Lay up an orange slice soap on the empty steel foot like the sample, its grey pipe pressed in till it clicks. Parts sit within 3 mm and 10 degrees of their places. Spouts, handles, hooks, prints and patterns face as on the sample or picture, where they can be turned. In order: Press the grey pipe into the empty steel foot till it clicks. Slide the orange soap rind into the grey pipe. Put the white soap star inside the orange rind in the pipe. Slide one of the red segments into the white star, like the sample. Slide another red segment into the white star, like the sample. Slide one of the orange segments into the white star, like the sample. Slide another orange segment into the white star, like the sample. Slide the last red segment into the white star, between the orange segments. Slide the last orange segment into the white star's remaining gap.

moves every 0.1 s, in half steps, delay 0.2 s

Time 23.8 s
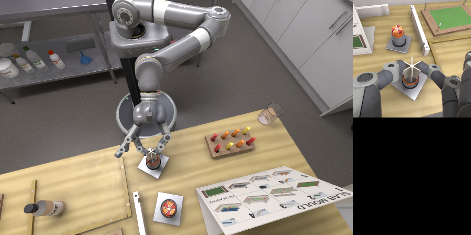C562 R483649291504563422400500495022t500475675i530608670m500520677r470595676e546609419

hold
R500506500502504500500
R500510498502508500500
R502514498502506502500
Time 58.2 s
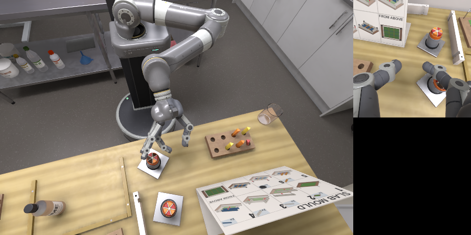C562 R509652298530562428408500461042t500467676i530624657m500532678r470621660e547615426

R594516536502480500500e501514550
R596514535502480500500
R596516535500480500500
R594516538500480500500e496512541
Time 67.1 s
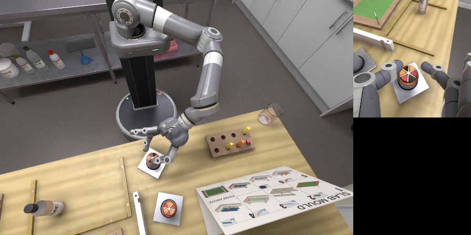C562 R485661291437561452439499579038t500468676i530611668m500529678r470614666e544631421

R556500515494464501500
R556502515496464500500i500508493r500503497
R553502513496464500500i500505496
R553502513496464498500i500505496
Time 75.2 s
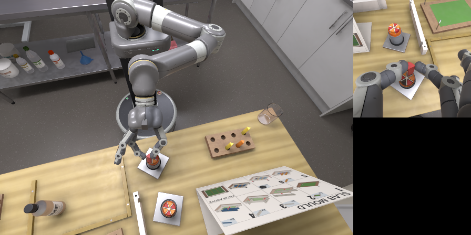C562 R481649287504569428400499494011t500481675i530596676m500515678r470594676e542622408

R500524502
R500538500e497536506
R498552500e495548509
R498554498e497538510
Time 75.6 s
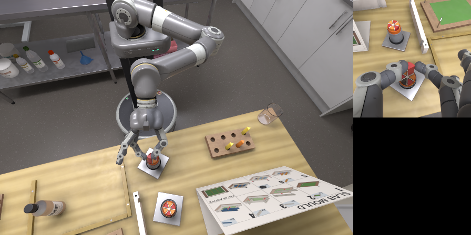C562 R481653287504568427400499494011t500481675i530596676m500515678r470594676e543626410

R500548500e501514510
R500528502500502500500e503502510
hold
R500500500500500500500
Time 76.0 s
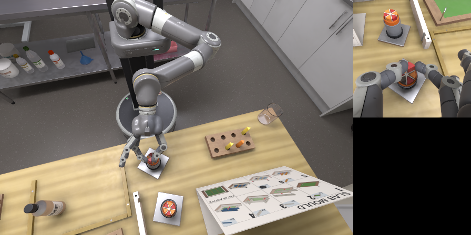C562 R481665287504568427400499494011t500481675i530596676m500515678r470594676e542633412

hold
Rt500505498i500499500m500492497
Rt500502499m500497499
R500498500t500499500i500501500m500501500
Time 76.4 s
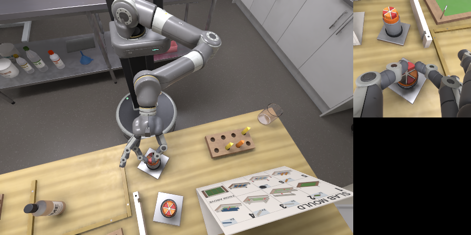C562 R481666287503568427400499495011t500481675i530596676m500515678r470594676e542633412

Rt500498500i500501500m500502500
R500498500t500496500m500503500
R500496500t500495500m500504500
R500488500t500488500i500514492m500513500r500515492
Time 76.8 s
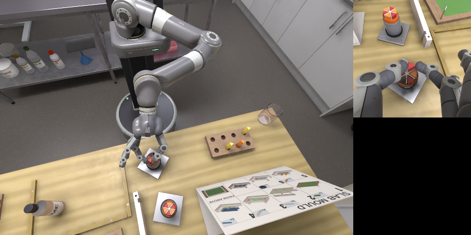C562 R481665287503568427400499495015t500479675i530596676m500517678r470594676e542633412

R498470500500496500500t500490500i500519489r500517491
R504456502500492500500i500519488r500517490
R529464507498480500500i500515489m500504500r500516489
R557482513498470500500i500511491r500514490e505478508
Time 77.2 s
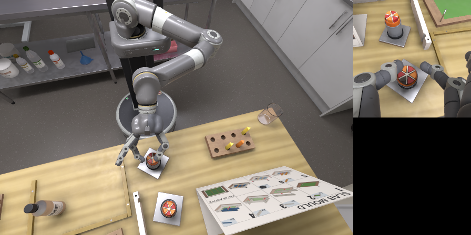C562 R481659287505568427400499492037t500468675i530613666m500529678r470610668e542628411

R576496515498464498500i500508494m500501500r500510492e505490514
R584502516500464498500e505490516
R584506518500464498500r500502498e505488516
R584506518498464498500r500504496e505490516
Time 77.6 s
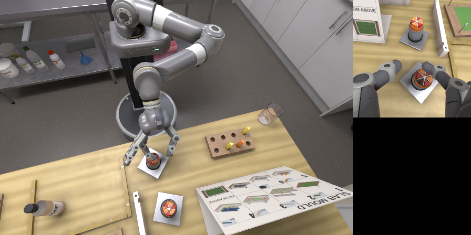C562 R495657290521567429404499471040t500467675i530624657m500530678r470622659e543625413

R586504518498464498500e503492512
R586504518500462498500e503490506
R584504516500462498500r500503497
R584506516500464498500
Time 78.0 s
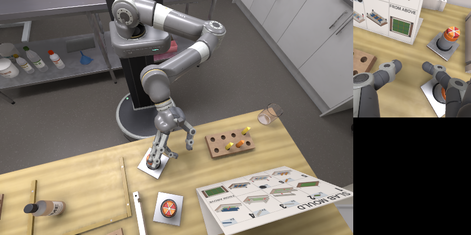C562 R514658294540566437416499446040t500467675i530624657m500531678r470621660e545623417

R584506516500464498500e502488500
R586504518500464498500r500503497e500492496
R584504516500464498500e499492494
R584504516500464498500e499488492
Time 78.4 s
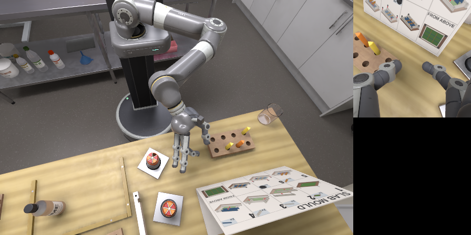C562 R536659299558565452437499423040t500467675i530624657m500531678r470620661e545620417

R584506516500464498500r500503497e497492486
R586504516500464496500e497490484
R586504514500464496500r500503497e496490482
R584504514500464498500r500503497e494496476
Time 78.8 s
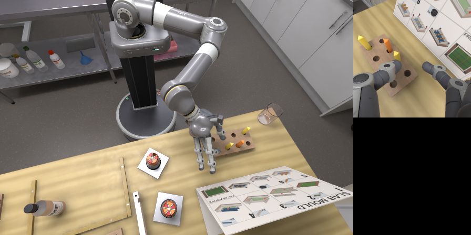C562 R553660303569564467457499410040t500467675i530624657m500531678r470619662e545619416

R584504516500464498500r500503497e494494478
R580504515500466498500r500503497e494494478
R561504512500474498500r500504496e494498480
R543500508500482498500e495502484
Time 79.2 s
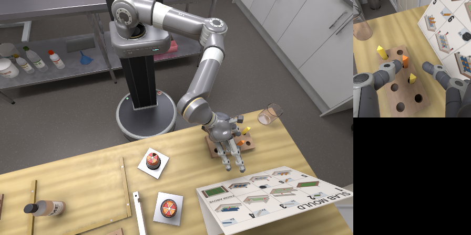C562 R572661307577563487484500401040t500467675i530624657m500531678r470616664e544617412

R520498504r500506495
R504502502
hold
Rr500505496
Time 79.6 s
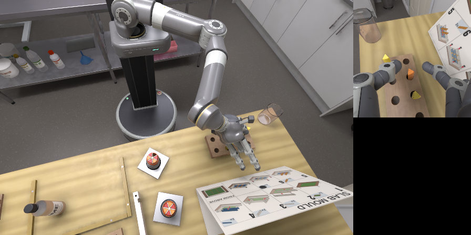C562 R580662308578563496495500400040t500467675i530624657m500531678r470616664e543617408

R500504500t500503501m500496500r500507494
R500522500500498500500t500504501m500495500
R500540500m500495500
R500544498t500505500m500495500
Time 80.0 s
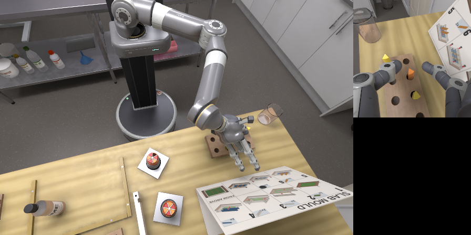C562 R580664308578563496495500400036t500469676i530624657m500528678r470623659e543618408

R500538498t500506500m500495500e498522500
R498522500t500506500m500495500e498518496
Rt500506500m500495500
Rt500506500m500495500
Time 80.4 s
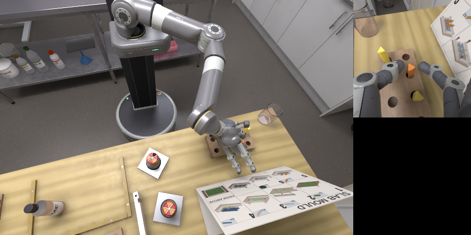C562 R580672308578563496496500400026t500474676i530624657m500523678r470624657e542621408

Rt500506500m500495500
Rt500506500m500495500
Rt500506500m500495500
Rt500502499m500497499
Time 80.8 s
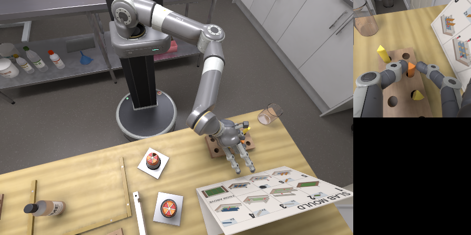C562 R580672308578563496496500400014t500480676i530624657m500518678r470625657e542622408

R500496500t500504498i500498501m500492497r500498502
R500474500t500506497i500494505m500487495r500494505
R500448500500502500500t500507497i500493506m500488495r500490508
R498436502500516500500t500508497i500492506m500487495e510474525
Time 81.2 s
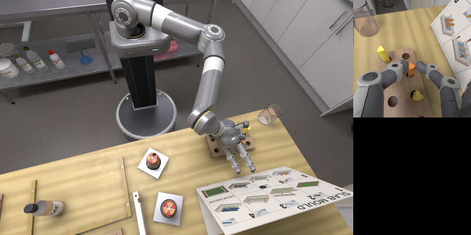C562 R580671308578563496495500400012t500482676i530622659m500517678r470624658e542622408

R498434504502530500500i500492506r500492506e517484555
R498440504500536500500i500492506r500492505
R494448503500536500500i500492505r500492505
R482458500500536500500i500492505r500492505
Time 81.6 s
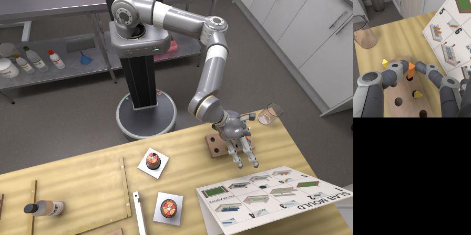C562 R580656308576563482477500403011t500482676i530613667m500516678r470612667e545616418

R470470499500538500500i500493504r500492505
R458482498500538500500i500492504r500492505e507512556
R449492495498536500500e502522548
R445496493498536500500i500494503r500496502e502520544
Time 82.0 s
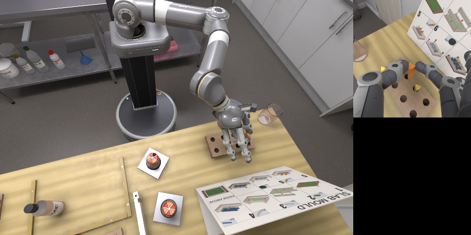C562 R575649308569563464453501412011t500482676i530605672m500516678r470603672e547614427

R443496493500538500500i500494503e499520538
R441500493500538502500
R445498493500538502500r500498500
R445498493500538500500
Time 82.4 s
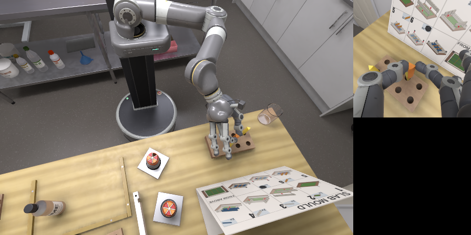C562 R560648306554562444428500431011t500482676i530596676m500516678r470598675e548619439

R443496493498538500500r500498501
R443498493500536502500e499522528
R445498493500536502500e498520522
R445498491500538500500e498516520
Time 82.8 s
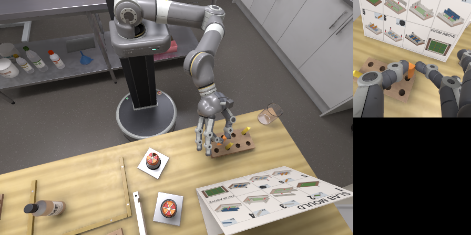C562 R547647304536562431411500454011t500482676i530595676m500516678r470596676e547622445

R445494491500538500500e497516514
R445496491500538502500
R445498491500538502500
R445498491500538500500
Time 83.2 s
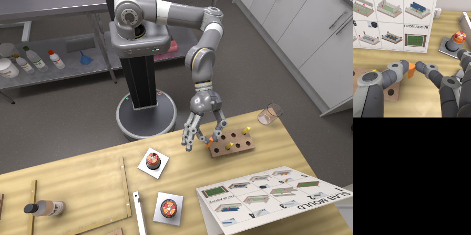C562 R536646302518563424403501477011t500482676i530595676m500516678r470596676e547625448

R445498491500538500500
R445496491500538502500e499516490
R445496489500538502500e498520482
R445498489500538500500
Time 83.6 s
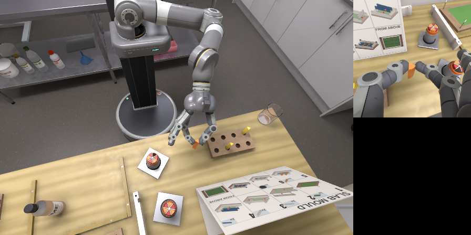C562 R523646300496563422400501506011t500482676i530595676m500516678r470595676e547626448

R443498489500538500500
R445496489500538502500
R445496489500538502500
R445498489500536500500
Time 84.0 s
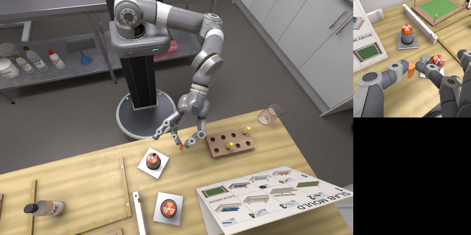C562 R509645298471563428407500538011t500482676i530595676m500516678r470595676e546630441

R443498489500536500500
R443496489500538500500e493516444
R445498489500538500500e491516441
R451504488500536502500e491508445
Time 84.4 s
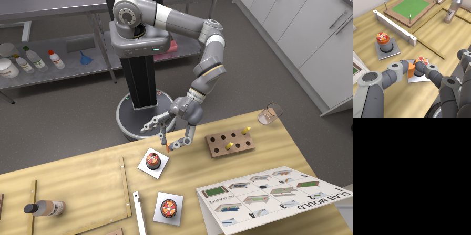C562 R496644296452563439422500562011t500482676i530595676m500516678r470595676e545632430

R457508490500534500500
R473514492500528500500
R488518495500520500500e496496476
R496512500500510500500e499494492
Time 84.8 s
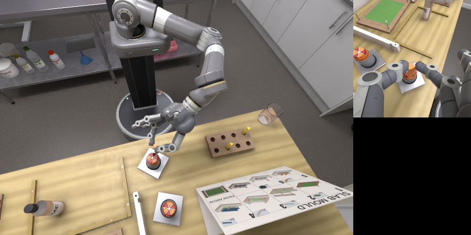C562 R487645294439563452438500579011t500482676i530595676m500516678r470595676e544633421

Re500498500
R500500500
hold
hold
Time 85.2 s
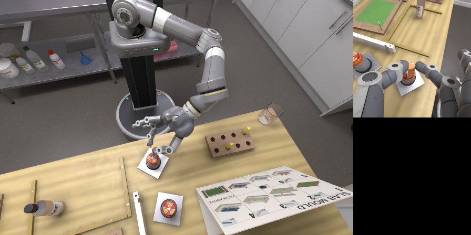C562 R486647294436563456444500583011t500482676i530595676m500516678r470595676e543633418

hold
R500506500500504502500
R502514498502508504500
R502518496502506504500e499496490
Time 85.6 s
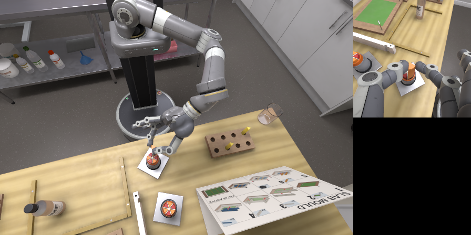C562 R486648294435562456444500583011t500482676i530595676m500516678r470595676e543633418

R497516494e502490496
R496518498e502492502
R498524500e502496504
R500540500e501506508
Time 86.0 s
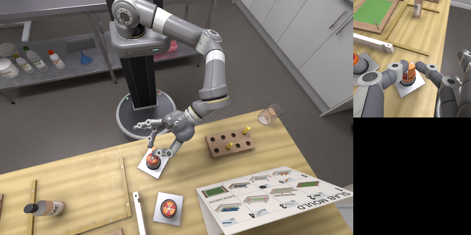C562 R486652293432562459447498585011t500482676i530595676m500516678r470595676e543632416

R500552500e501504508
R500554500500498500500e501504510
R502546502e501506508
R500528502e503498506
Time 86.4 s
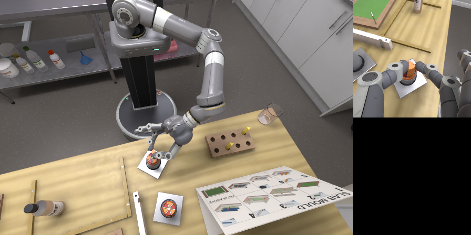C562 R486661293432561459447498585011t500482676i530595676m500516678r470595676e543633418

Re502494504
hold
R500498500
Rt500506498m500490496r500499500
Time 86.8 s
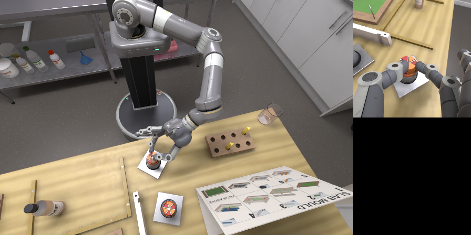C562 R486666293433561459446498584011t500482676i530595676m500516678r470595676e544633419

Rt500502499m500497499r500499500
R500498500t500499500m500501500r500501500
Rt500498500m500502500r500501500
R500498500t500497500m500503500
R500496500t500496500m500504500
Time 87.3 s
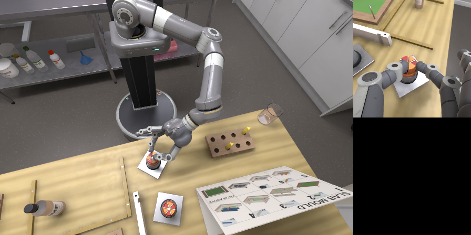C562 R486666293433562459446498584013t500481676i530595676m500518679r470596676e544633419

R500490500t500488500i500515492m500511500r500514492
R502474502t500488500i500519489m500511500r500521487
R509458505i500519489r500520487
R524448516i500516489r500515489
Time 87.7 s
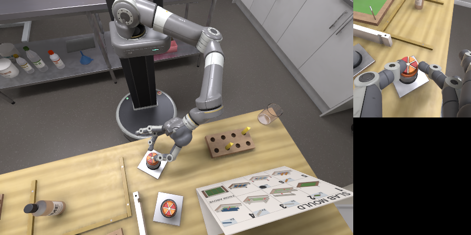C562 R487663293433562459446498584031t500472676i530606671m500527678r470607670e544631419

R536444525i500512491r500510492
R536452523r500507494
R526468516i500504496
R511484507r500502498e500500504
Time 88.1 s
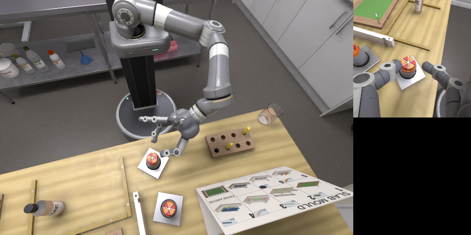C562 R493652297433562458446498584040t500467676i530621660m500530679r470621660e546626422

Re500502500
Ri500501499
Rr500501500
R500500500
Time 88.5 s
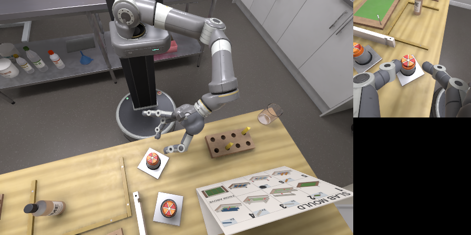C562 R495649298433562459446498584040t500467676i530624657m500531679r470624657e546624424

hold
hold
hold
hold
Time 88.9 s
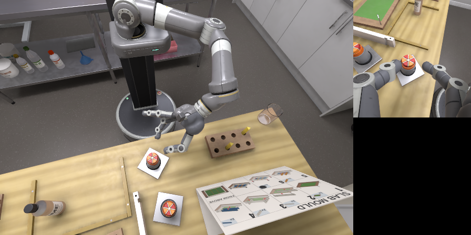C562 R495649298433562459446498584040t500467676i530624657m500531679r470625657e546624424

hold
hold
hold
hold
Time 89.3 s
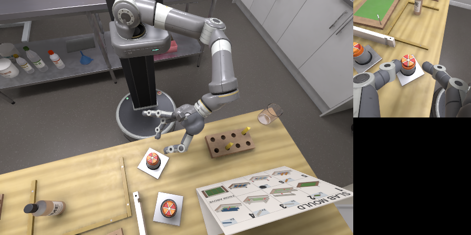C562 R495649298433562459446498584040t500467676i530624657m500531679r470625657e546624424

hold
hold
hold
hold
